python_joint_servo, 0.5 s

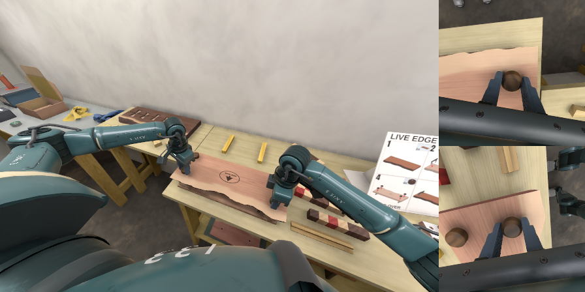R joints 54 20 -67 99 -122 102 159, 421 -52 93, 0 -1 -100, -100 0 0, 32. L joints 62 64 -76 106 -105 83 -158, 422 319 95, 0 0 -100, 33 94 0, 32. Torso joints 481. Base. Camera 107 31 576, 70 28 -66, 38 -93 0
right.servo_j([0.949, 0.353, -1.176, 1.724, -2.132, 1.787, 2.767])
right.gripper.move(0.032)
left.servo_j([1.080, 1.119, -1.327, 1.850, -1.830, 1.441, -2.755])
left.gripper.move(0.032)
torso.move(0.481)
base.move(0.000, 0.000, 0.000)

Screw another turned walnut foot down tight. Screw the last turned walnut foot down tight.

right.servo_j([0.950, 0.353, -1.178, 1.725, -2.131, 1.786, 2.761])
right.gripper.move(0.043)
left.servo_j([1.080, 1.119, -1.326, 1.848, -1.830, 1.442, -2.758])
left.gripper.move(0.043)
